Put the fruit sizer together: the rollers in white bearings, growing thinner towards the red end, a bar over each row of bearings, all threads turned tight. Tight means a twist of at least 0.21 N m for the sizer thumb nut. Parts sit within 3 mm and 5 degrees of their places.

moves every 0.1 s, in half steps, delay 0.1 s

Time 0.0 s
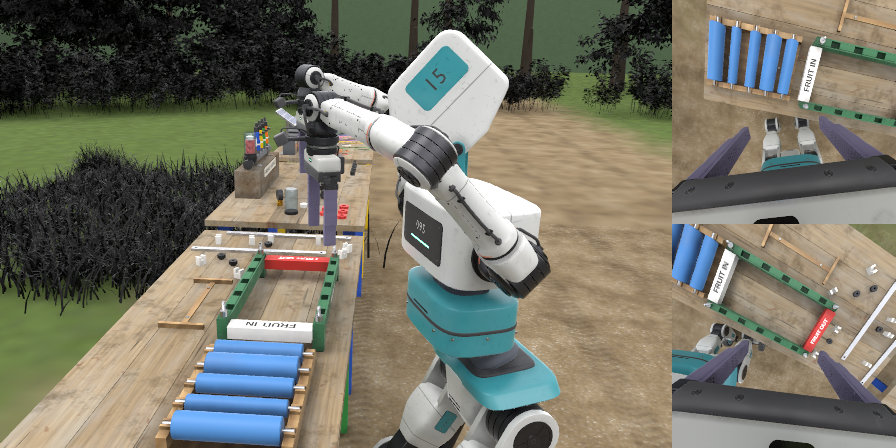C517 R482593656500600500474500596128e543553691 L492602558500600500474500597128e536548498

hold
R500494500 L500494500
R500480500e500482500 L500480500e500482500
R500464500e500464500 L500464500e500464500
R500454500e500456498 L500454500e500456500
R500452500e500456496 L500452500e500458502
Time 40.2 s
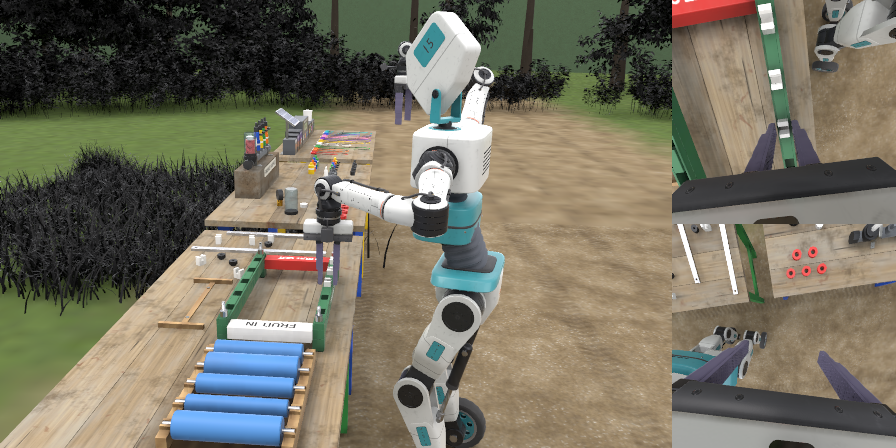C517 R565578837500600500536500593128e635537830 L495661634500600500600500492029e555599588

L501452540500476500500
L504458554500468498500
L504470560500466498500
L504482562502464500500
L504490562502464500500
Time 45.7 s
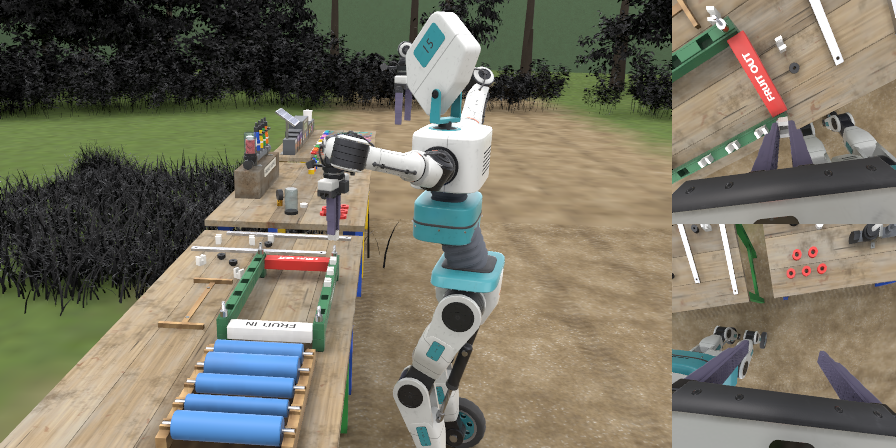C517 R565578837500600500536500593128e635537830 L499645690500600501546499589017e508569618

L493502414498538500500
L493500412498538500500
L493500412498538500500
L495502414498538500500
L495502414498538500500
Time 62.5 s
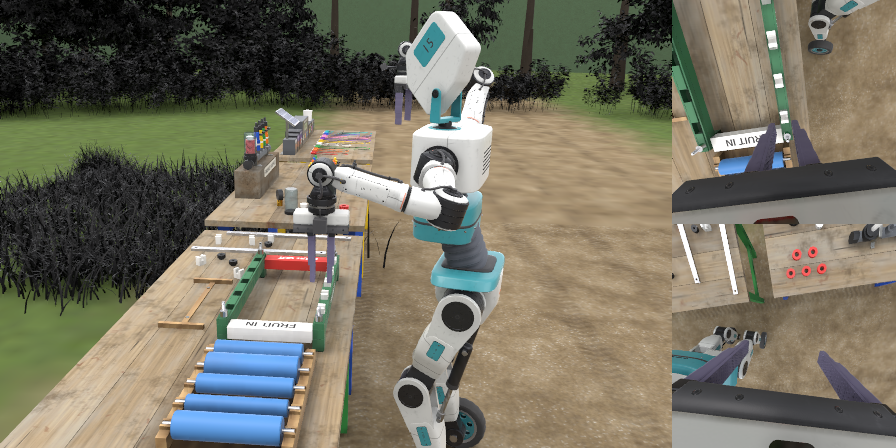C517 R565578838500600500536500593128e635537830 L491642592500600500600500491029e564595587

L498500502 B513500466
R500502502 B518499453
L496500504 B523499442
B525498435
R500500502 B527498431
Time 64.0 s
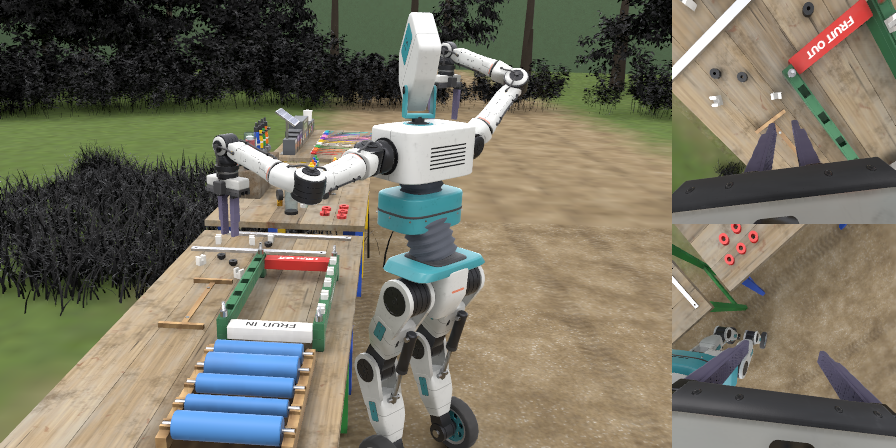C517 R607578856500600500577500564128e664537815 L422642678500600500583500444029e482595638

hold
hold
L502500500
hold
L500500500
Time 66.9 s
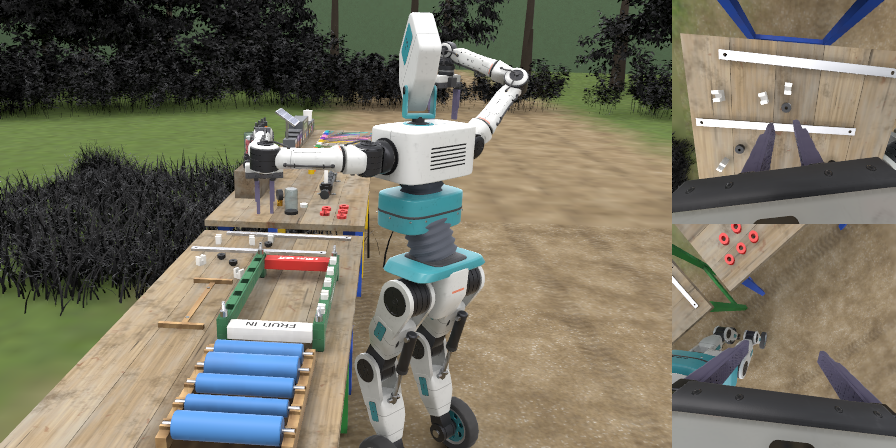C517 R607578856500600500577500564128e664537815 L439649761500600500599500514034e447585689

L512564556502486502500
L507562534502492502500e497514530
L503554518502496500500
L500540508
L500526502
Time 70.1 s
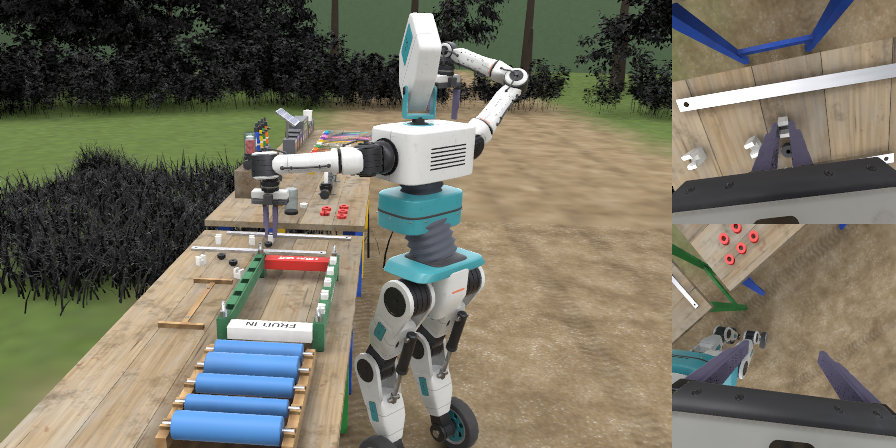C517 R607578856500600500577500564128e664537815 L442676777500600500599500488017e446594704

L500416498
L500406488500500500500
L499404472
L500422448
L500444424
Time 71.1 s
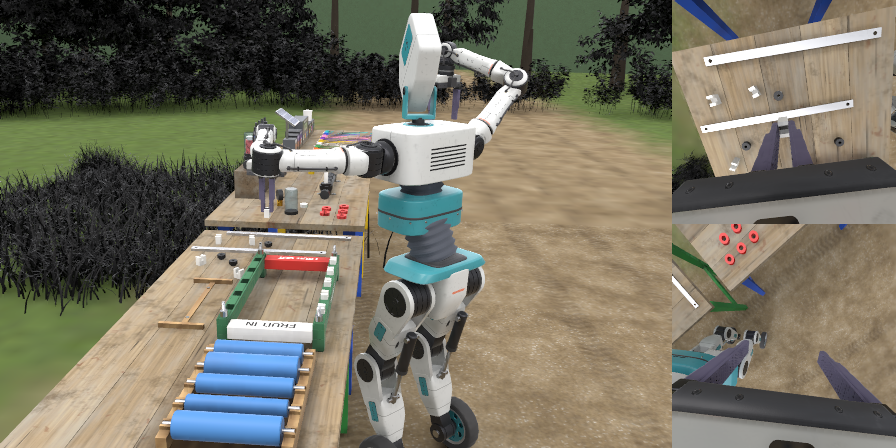C517 R607578856500600500577500564128e663538815 L442645752499600501599501489017e452586674

L501502396
L501500398
L499500398
L499500396
L499500396500498500500
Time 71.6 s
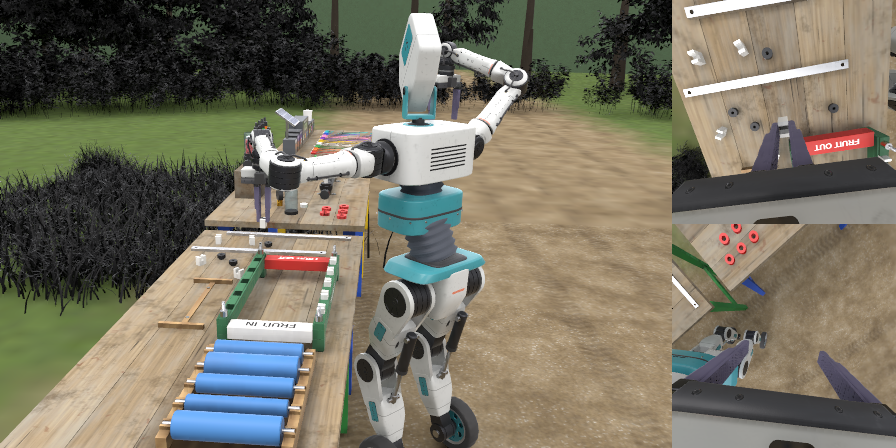C517 R607578856500600500577500564128e663538815 L441645720500600500599500490017e467589650

L501500398e576520442
L501500398498498500500
L499502400e575500456
L499506404e573492462
L500520426
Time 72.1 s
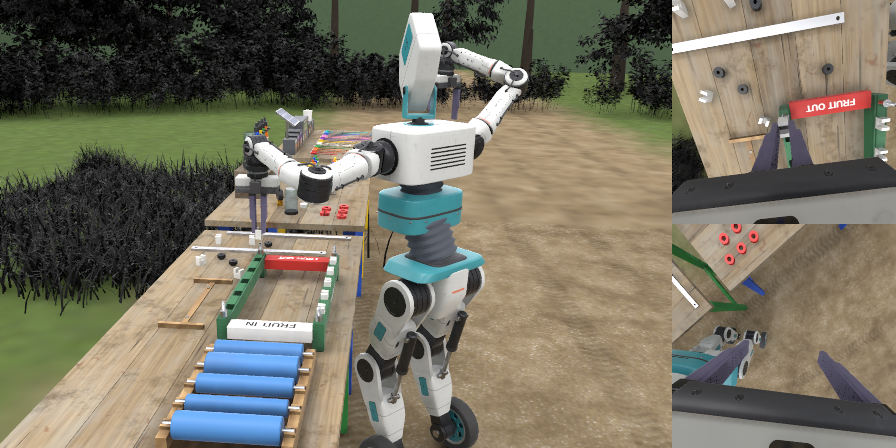C517 R607578856500600500577500564128e664537815 L441645691500600501600500491017e488593634

L499542462
L498548490
L500536500
L502520500
hold
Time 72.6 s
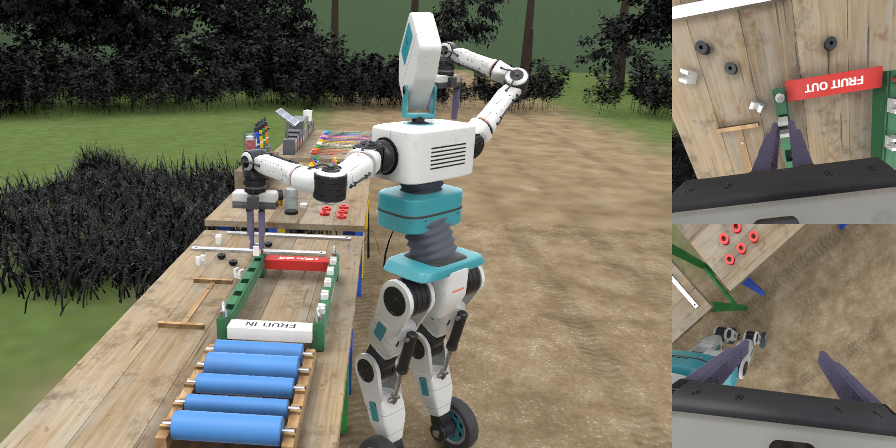C517 R607578856500600500577500564128e664537815 L441654681500600500600500491017e496592631

hold
hold
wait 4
L498502500
L498508500
L500512500500498500500
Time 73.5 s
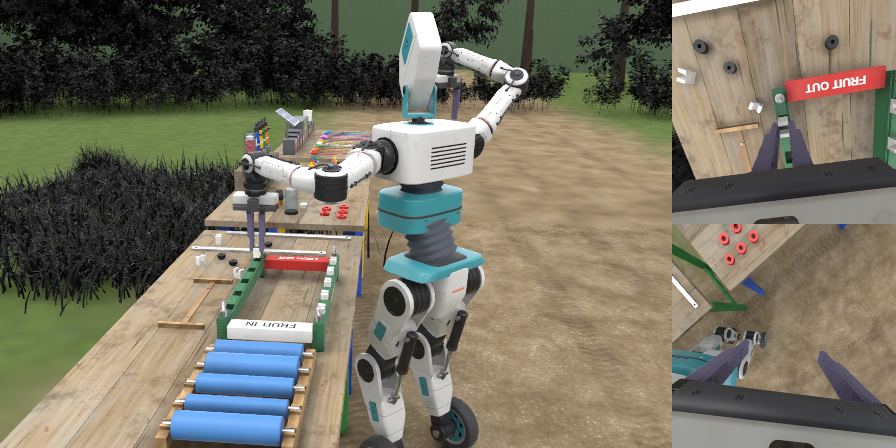C517 R607578856500600500577500564128e664537815 L441656681500600500600500491017e497592631

L500510500
L500510500
L500512500
L500512500
L500510500e498508502
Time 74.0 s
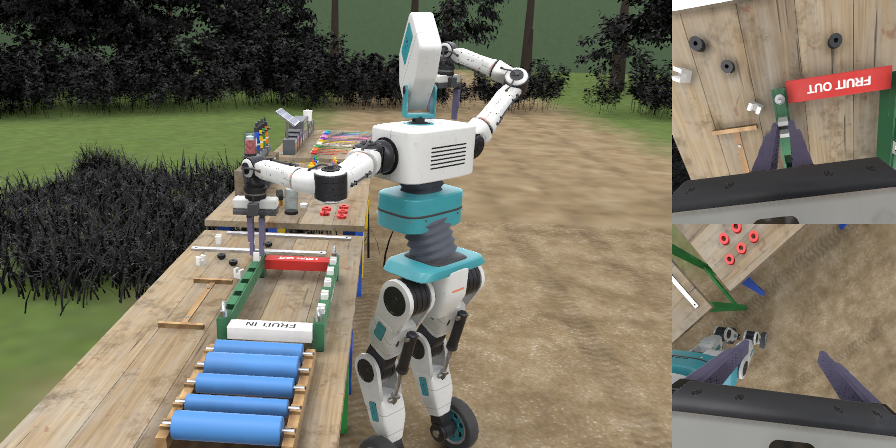C517 R607578856500600500577500564128e664537815 L441659681500600500600500492017e497592631

L500510500
L500510500
L500510500
L500508500
L500504500
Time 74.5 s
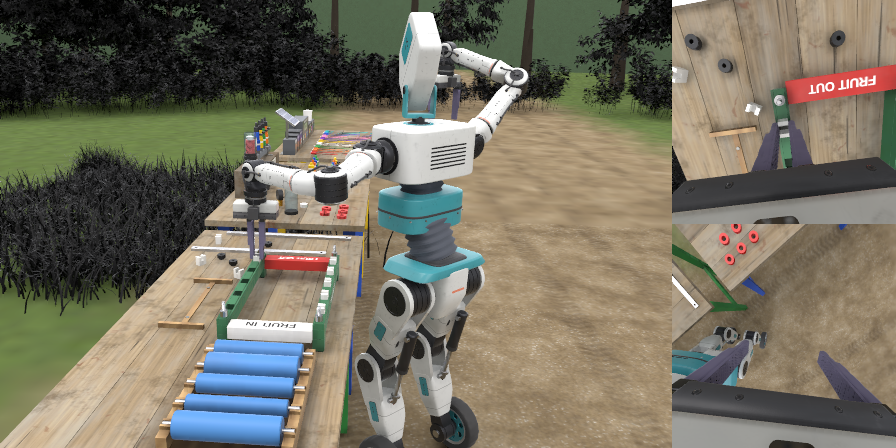C517 R607578856500600500577500564128e664537815 L441662681500600500600500492017e497593631

hold
hold
L500502500500500500512
hold
hold
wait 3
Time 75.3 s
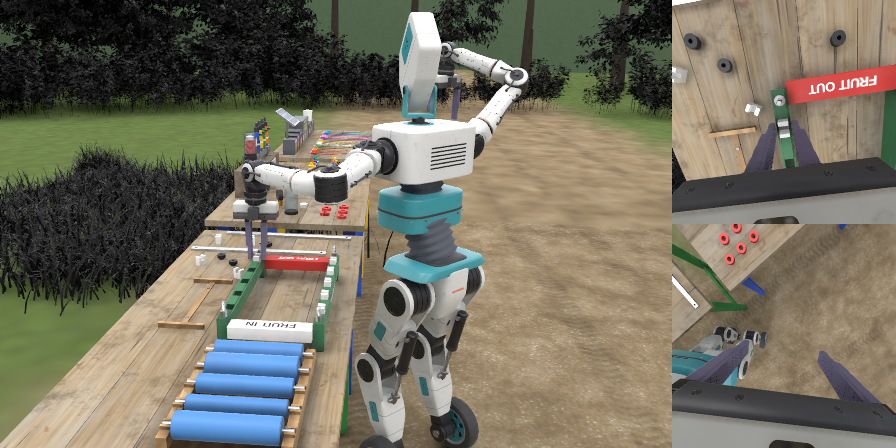C517 R607578856500600500577500564128e664537815 L441662681500600500600500492029e497593631

L500488500
L498464504
L497446522500498500505
L492438550500494500500
L486452576500492500500e431496532
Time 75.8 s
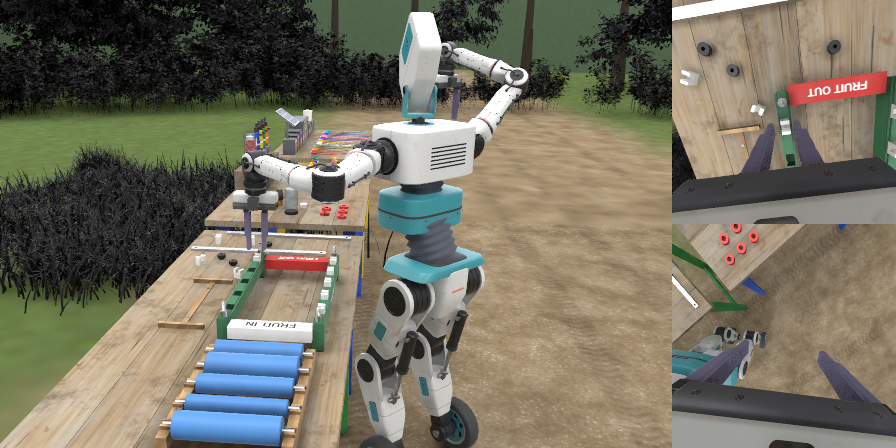C517 R607578856500600500577500564128e664537815 L441655683500600500600500493034e495592631

L483478597500490498500e417498545
L481494605500488498500
L479500607500488500500
L481502607502488500500
L481500607502488500500
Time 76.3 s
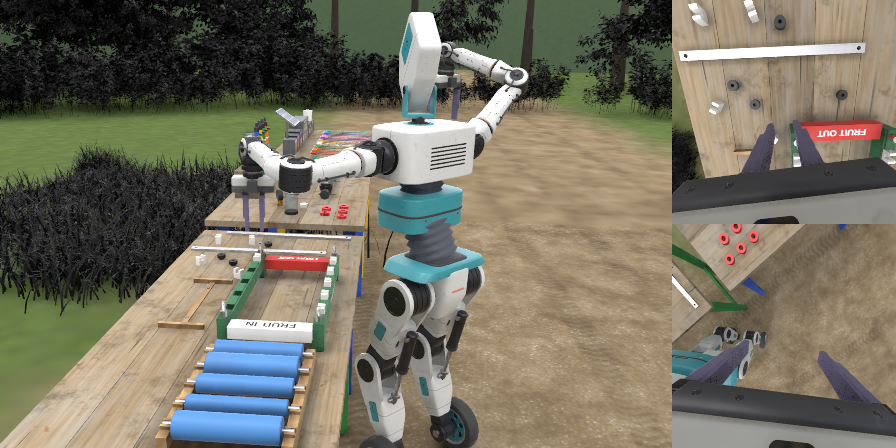C517 R607578856500600500577500564128e664537815 L436649712500600499600500504034e473589645

L479500607502488502500
L479500607502488502500
L481500607500488500500
L481502607500488500500
L481508605502488502500e463492595
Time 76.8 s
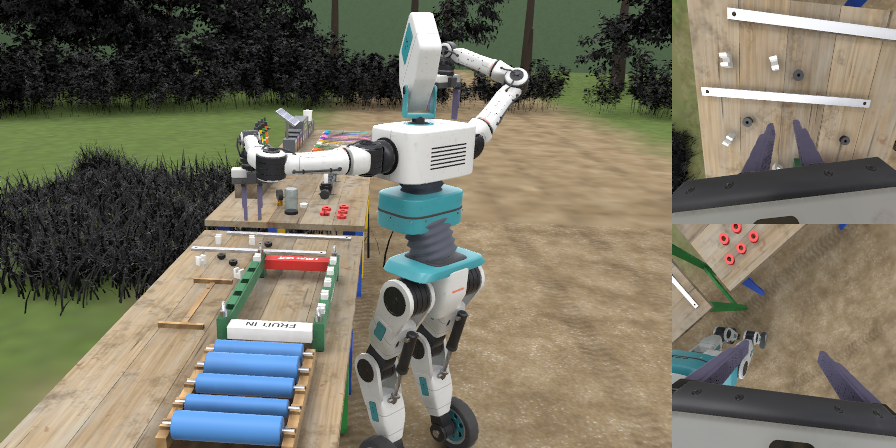C517 R607578856500600500577500564128e664537815 L430649742501600499599499516034e454587668

L481518603502490502500e471494591
L481534595502490502500e479500587
L485554581500492500500e485514579
L488564558500494500500e492518558
L493566534502496502500
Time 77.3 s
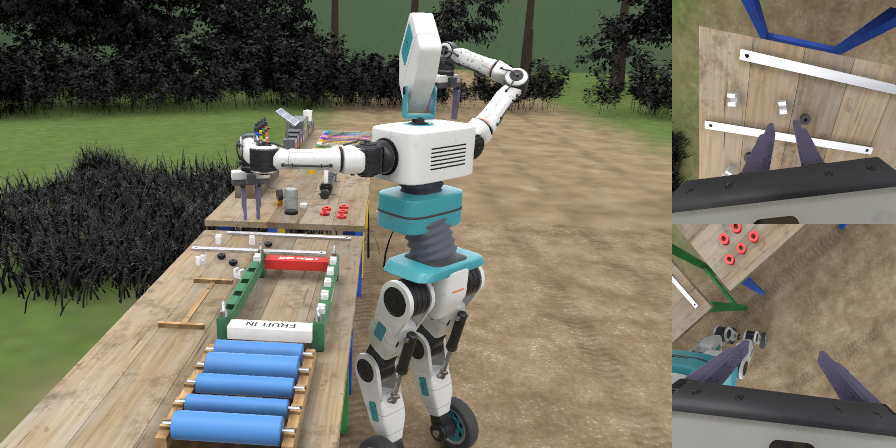C517 R607578856500600500577500564128e664537815 L426658768501600499597499525034e447588694

L494556514
L498538504
L498522500
hold
L500502500
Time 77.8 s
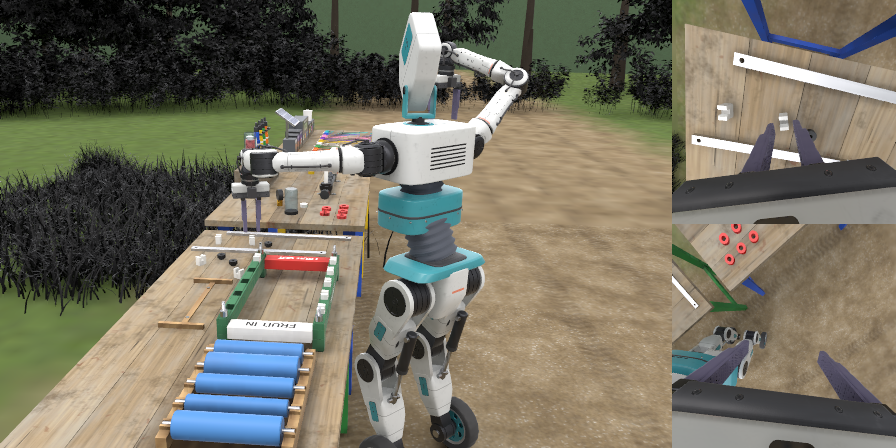C517 R607578856500600500577500564128e664537815 L425669771500600500597500526034e446592700

hold
hold
L500508500500504500500
L500520500500508500500
L500528500500508500500
L500528502
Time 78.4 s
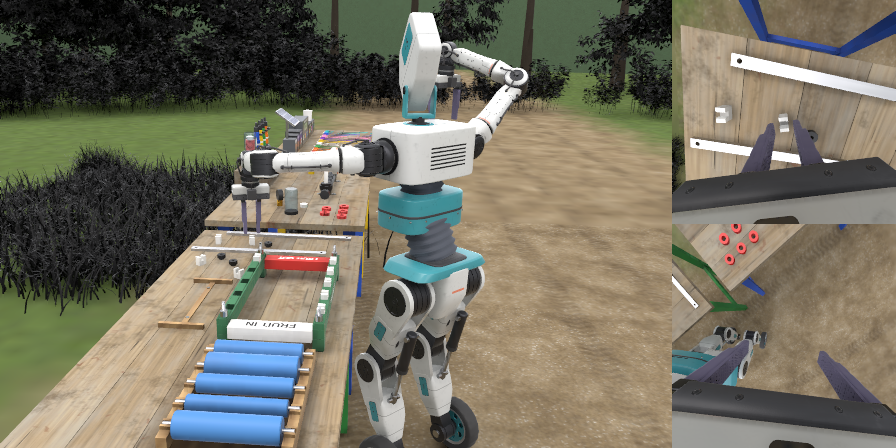C517 R607578856500600500577500564128e664537815 L425671771500600500597500523034e446593700

L500522502
L498516500
hold
L500502500
L500500500500500500466
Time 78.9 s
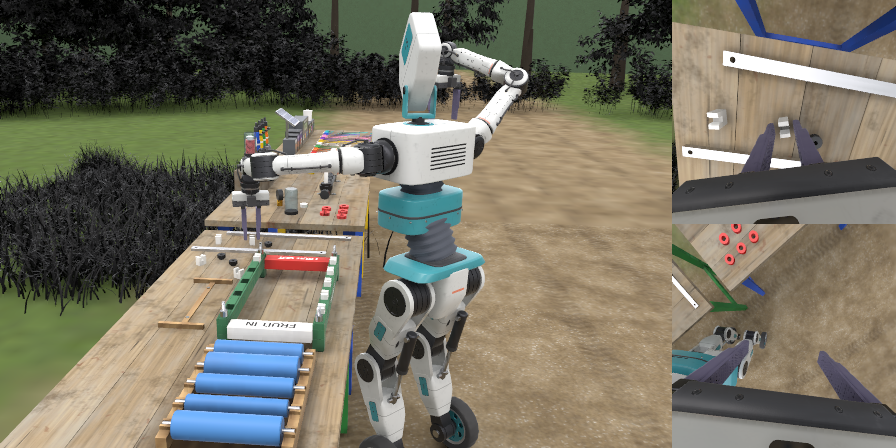C517 R607578856500600500577500564128e664537815 L425677771500600500598500521034e446595701

L500500500
hold
hold
hold
hold
L500496500
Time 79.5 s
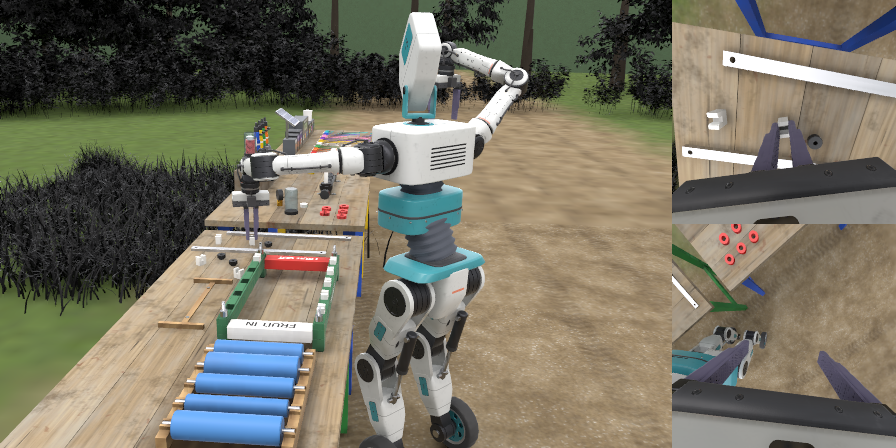C517 R607578856500600500577500564128e664537815 L425677771500600500598500521017e446595701

L500474500
L500448498
L502422490
L503406480500502500500
L507406460500504500500e505466460
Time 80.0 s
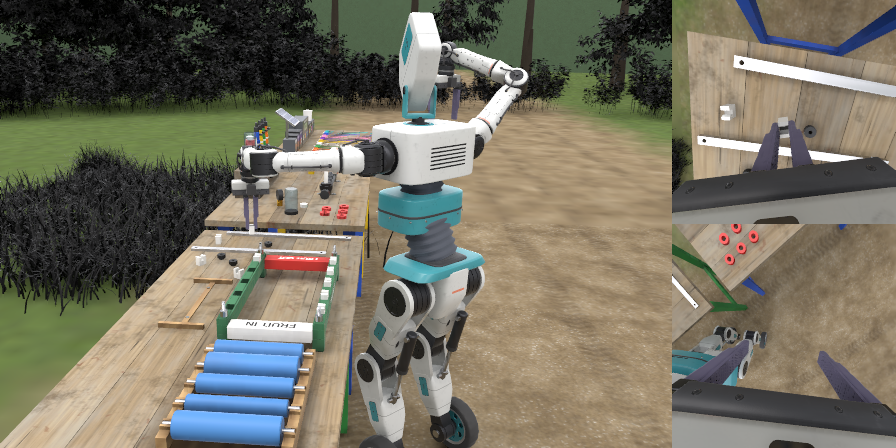C517 R607578856500600500577500564128e664537815 L425663770500600500598500521017e446591698

L508416438498506498500e510468440
L509436418498506498500
L513460404498508498500
L515480395500508498500
L515492391500508500500
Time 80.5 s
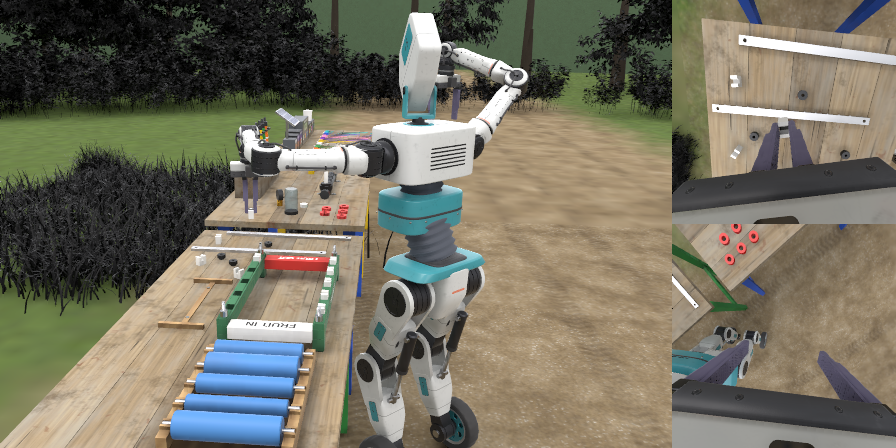C517 R607578856500600500577500564128e664537815 L428645749500600500599500515017e450586680

L515498391498508500500
L515500391498508498500
L515502391498508498500
L515500391498508500500
L515500391498508500500
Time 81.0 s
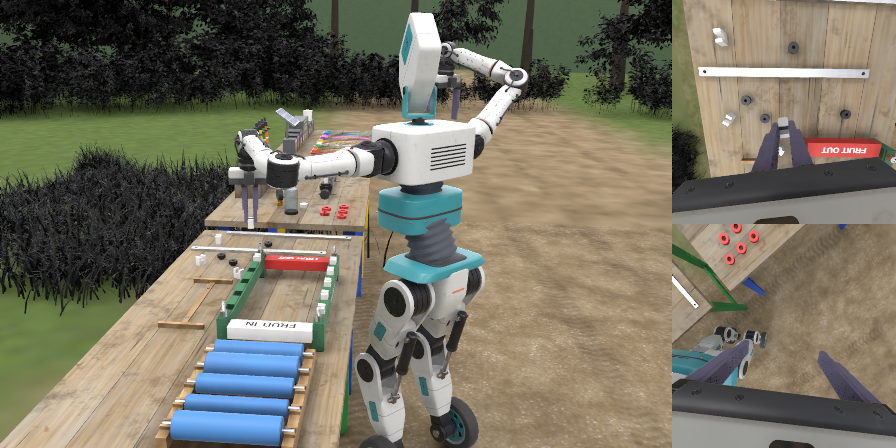C517 R607578856500600500577500564128e664537815 L432645719500600500600500507017e464588654

L515500391500508498500e574514436
L513500392500508498500e576516442
L513502392498508500500e574518452
L515504391498508500500e579506455
L515504393500508500500e579490461
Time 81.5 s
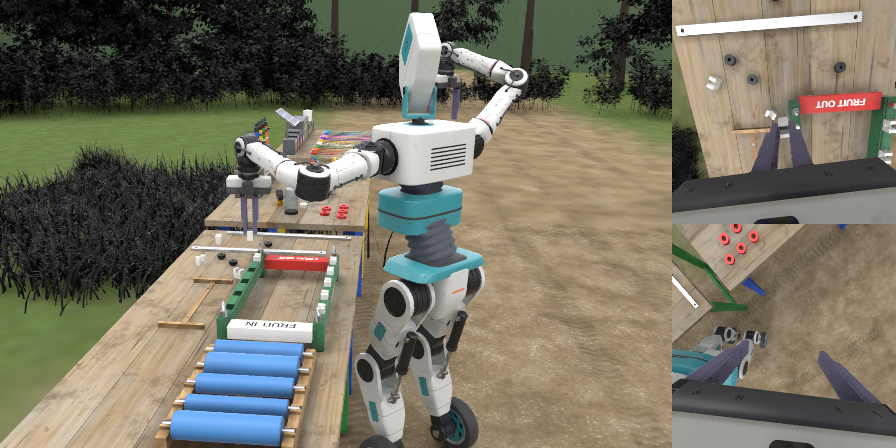C517 R607578856500600500577500564128e664537815 L436645688500600501600500499017e485592636

L513510396498508500500
L513520404498508500500
L510530424498506500500
L506536444498504500500
L503534470
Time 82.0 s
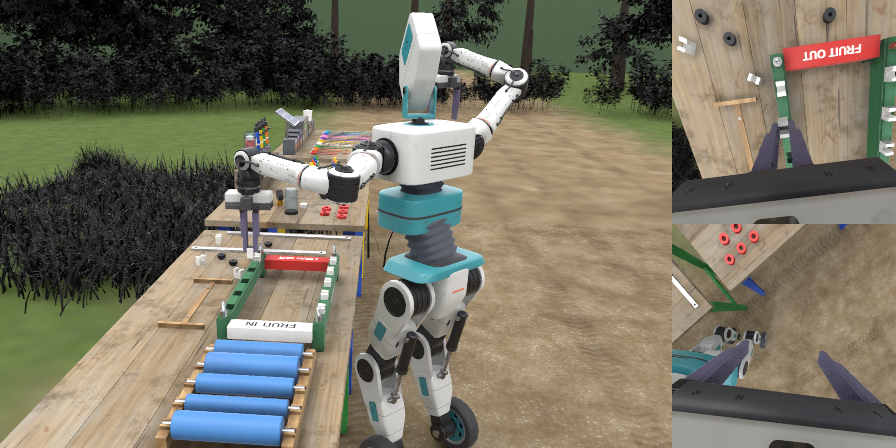C517 R607578856500600500577500564128e664537815 L439651663500600500600500493017e504591628

L502526488500502500500e512512498
L500514496
L500504500
hold
hold
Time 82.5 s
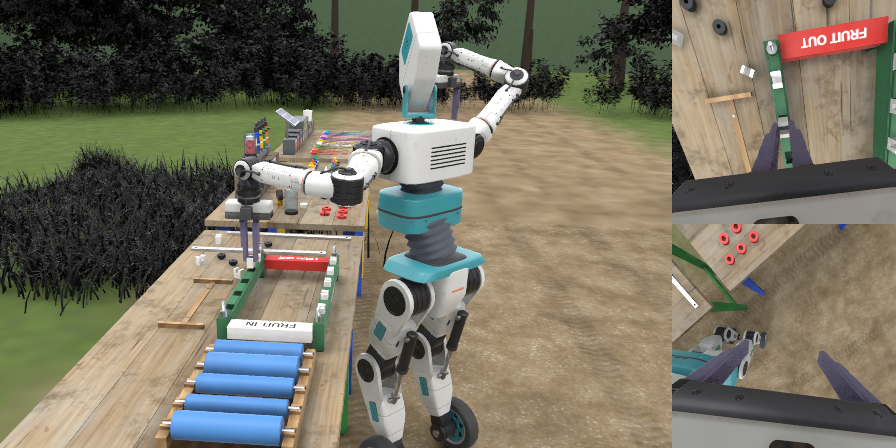C517 R607578856500600500577500564128e664537815 L439655660500600500600500491017e507593628

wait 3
L500502500
L500508500
L500512500
L500512500
L500510500
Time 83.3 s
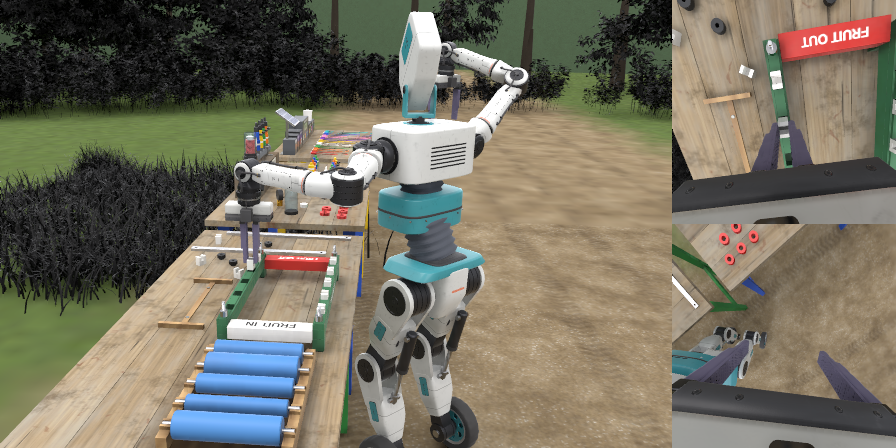C517 R607578856500600500577500564128e664537815 L439657660500600500600500491017e507593628

L500510500
L500512500
L500512500
L500510500
L500510500
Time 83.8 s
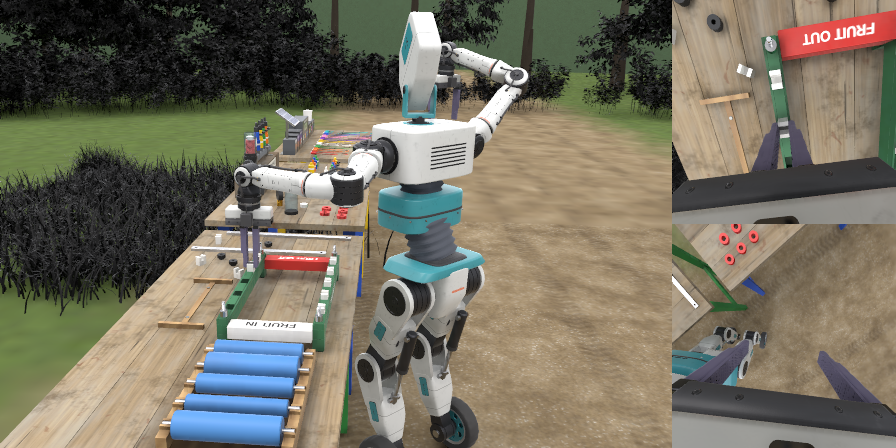C517 R607578856500600500577500564128e664537815 L439660660500600500600500491017e507593628

L500510500
L500508500
hold
hold
L500500500
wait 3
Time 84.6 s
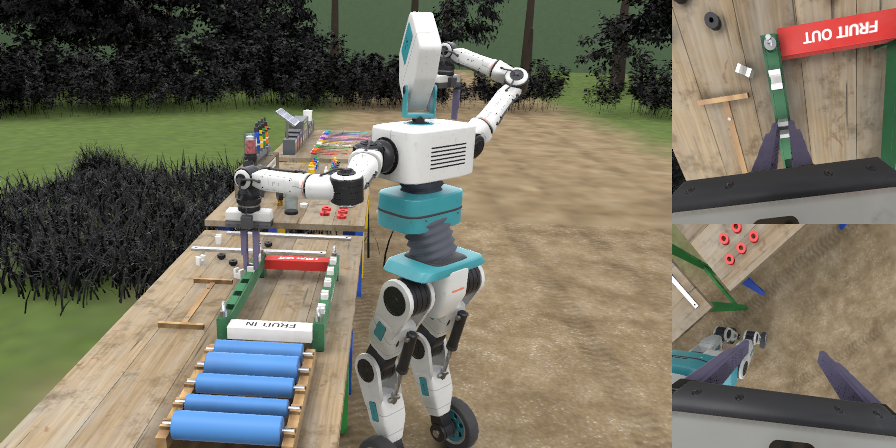C517 R607578856500600500577500564128e664537815 L439662660500600500600500491017e507593628

L500500500500500500512
hold
hold
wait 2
L498488504
L496468508500498500505
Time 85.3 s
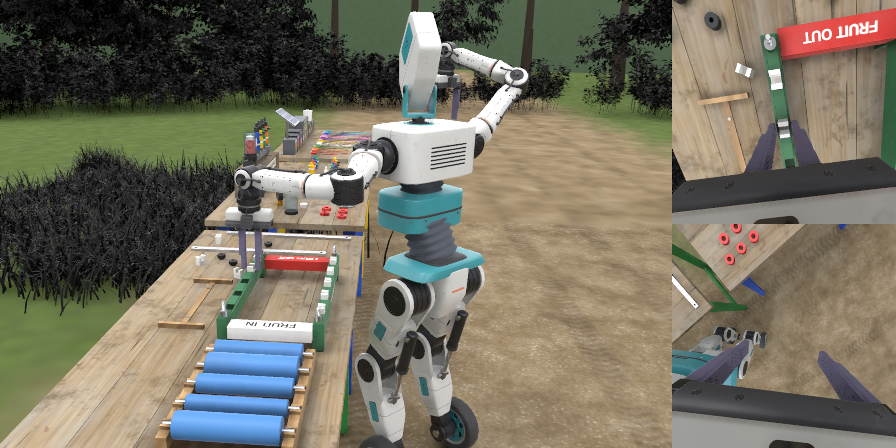C517 R607578856500600500577500564128e664537815 L439662660500600500600500491029e507593628

L489454528
L478448557500498500500
L468456577500496500500e431496522
L465472587500496500500e423496528
L463486593500496500500e421494535
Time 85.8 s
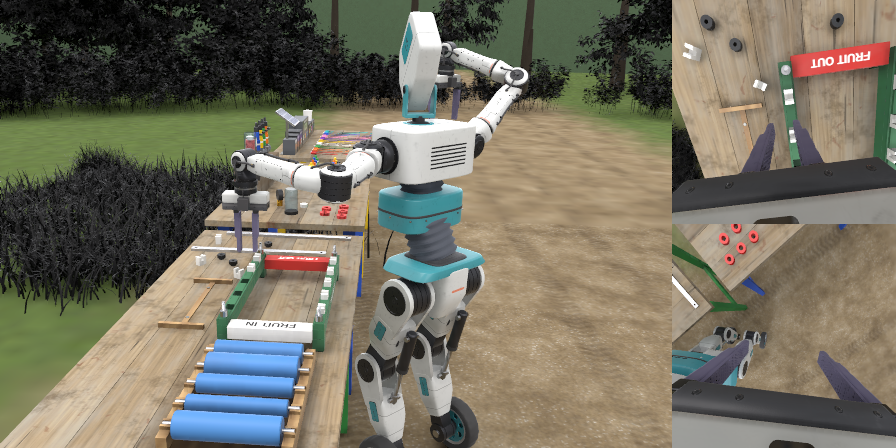C517 R607578856500600500577500564128e664537815 L435650672500600500600500494034e497591630

L463496595500496500500e421494541
L461498595500496500500e421490547
L461500595500496500500e424492554
L461500597502496500500
L461500595502494502500
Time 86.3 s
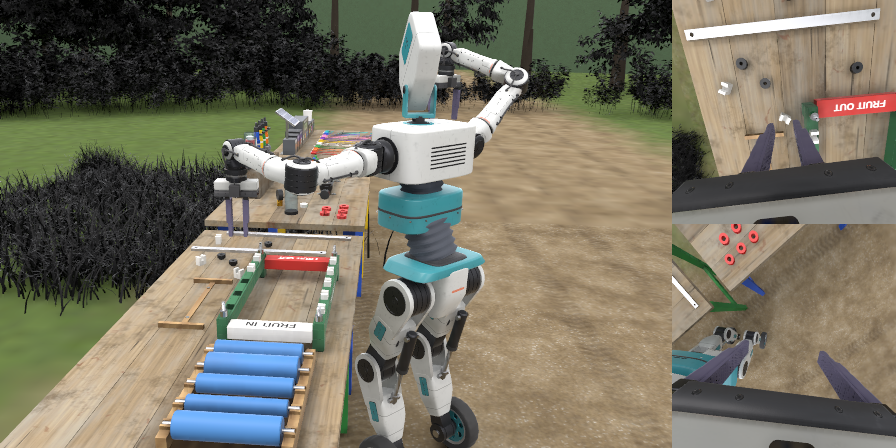C517 R607578856500600500577500564128e664537815 L424648698500600499600500498034e475589643

L461500593
L461500595500496500500
L461500595500496500500
L461500595500496502500
L461500595502496502500
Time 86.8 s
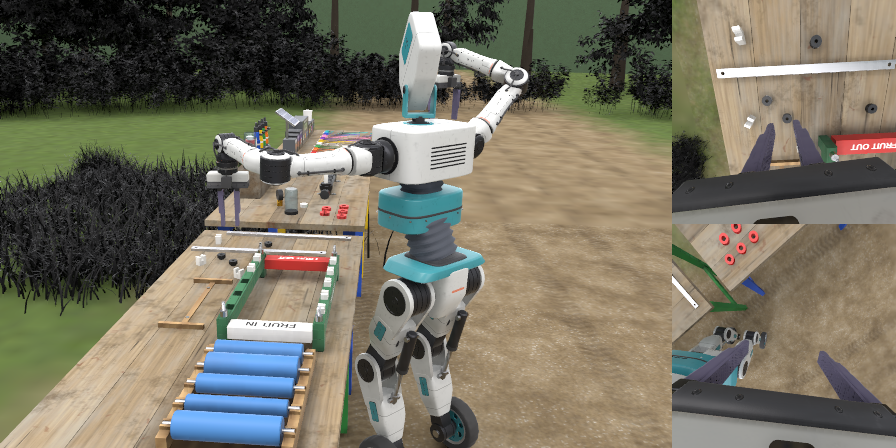C517 R607578856500600500577500564128e664537815 L413648725501600499600499502034e457587664

L463500595502496502500e465492591
L463502593500496502500e471486595
L461502595500496502500
L461510593502496502500
L463524591502496502500
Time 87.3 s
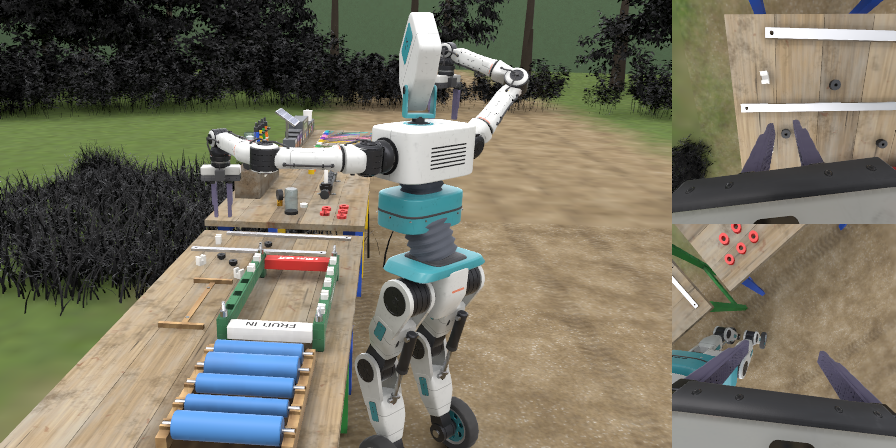C517 R607578856500600500577500564128e664537815 L403649751501600500600499506034e447585691

L467542579500496502500
L472558565500496502500
L479564545
L487562524
L492550510
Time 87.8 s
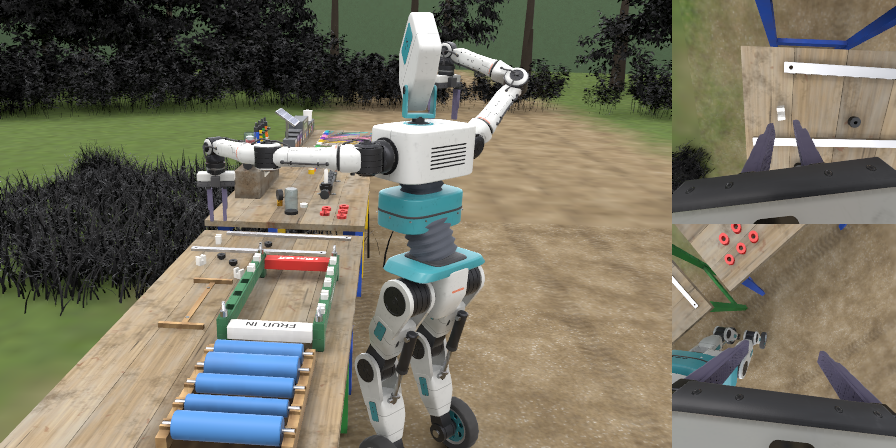C517 R607578856500600500577500564128e664537815 L395661771501600500600499510034e447591718

L496534504
L498518502
L500508498
hold
hold
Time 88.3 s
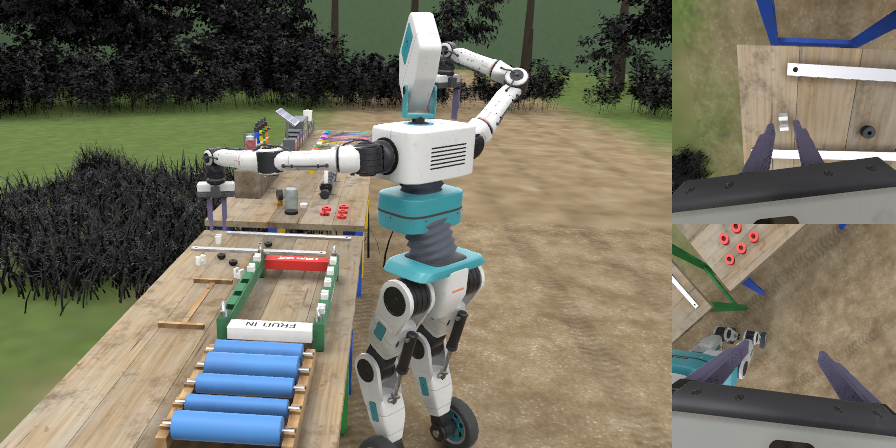C517 R607578856500600500577500564128e664537815 L394669773500600500600500509034e448595721

hold
L500508502500504500500
L498516502500510500500
L498524502500510500500
L500530500500506500500
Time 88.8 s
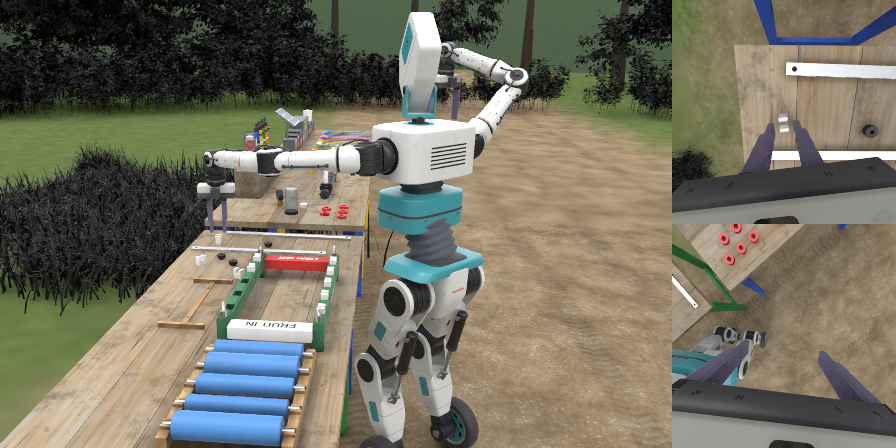C517 R607578856500600500577500564128e664537815 L394671773500600500600500506034e449595722

L500526500
L500518500
hold
L500502500
hold
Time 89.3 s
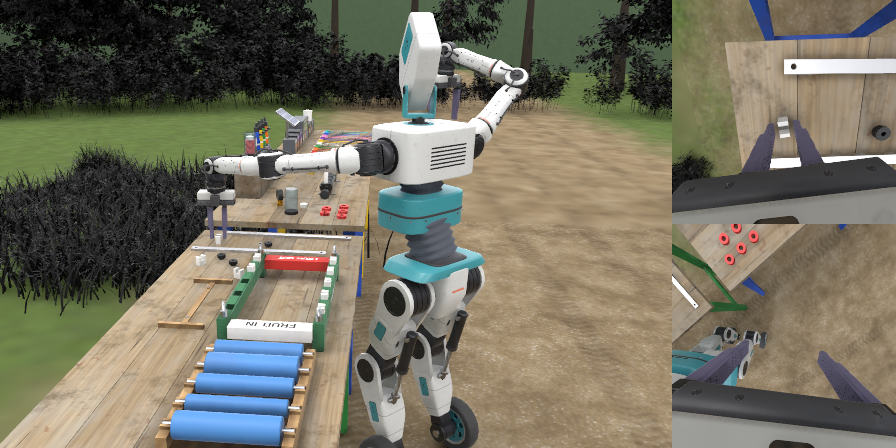C517 R607578856500600500577500564128e664537815 L394677773500600500600500503034e449598723

L500500500500500500466
hold
hold
hold
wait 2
L500486500
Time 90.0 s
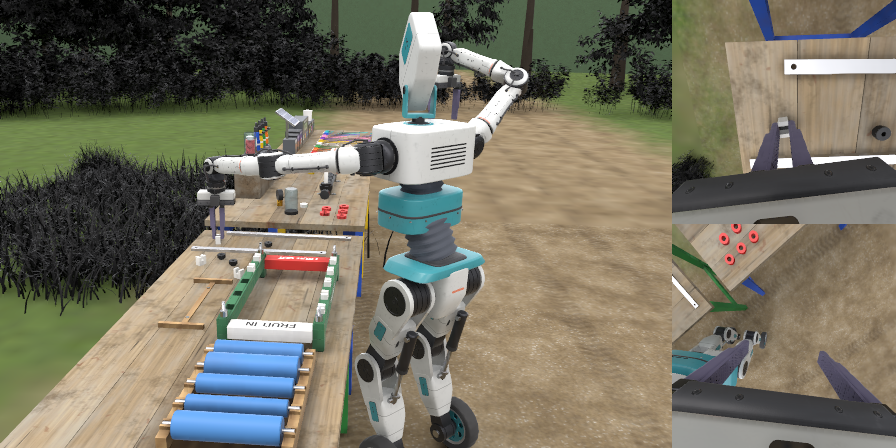C517 R607578856500600500577500564128e664537815 L394677773500600500600500503017e449598723

L500464500
L502438496e493466480
L504416488e489452472
L509408474
L515412456
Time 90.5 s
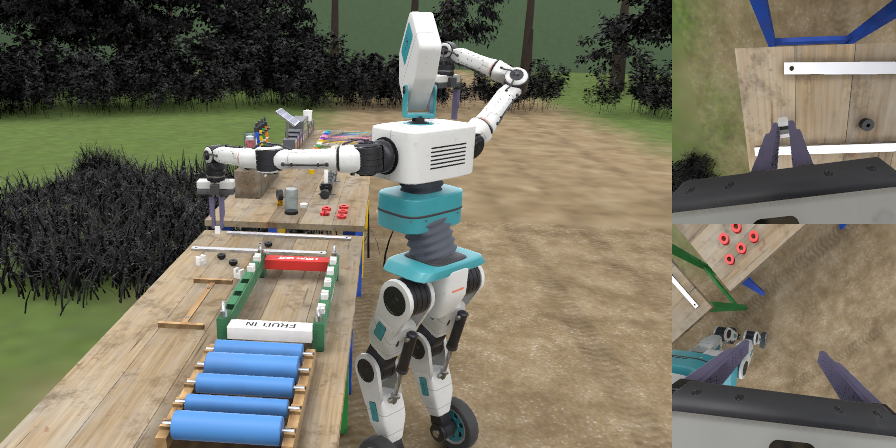C517 R607578856500600500577500564128e664537815 L394664772500600500600500503017e448591718

L520426437500502498500
L525444419
L531464409500502498500
L533482403500504498500
L533494401
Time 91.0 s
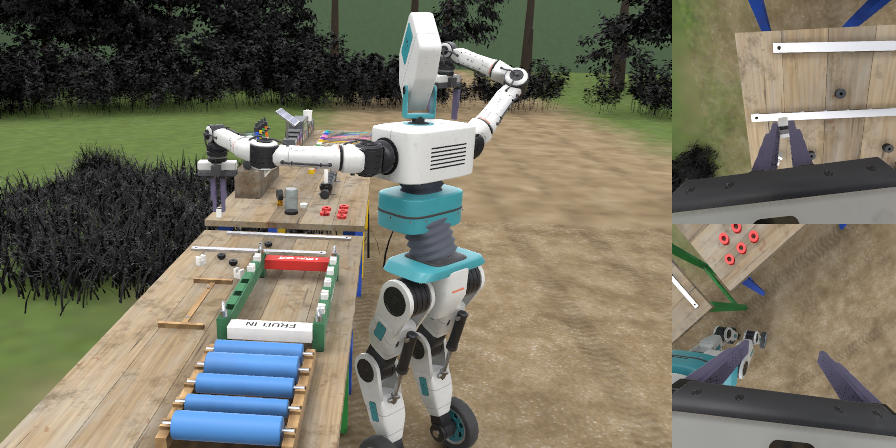C517 R607578856500600500577500564128e664537815 L400646753499600501600501502017e447585694

L533500401498502498500
L535502399498502498500
L533500399500502498500
L533500401500502498500
L533502401500504498500
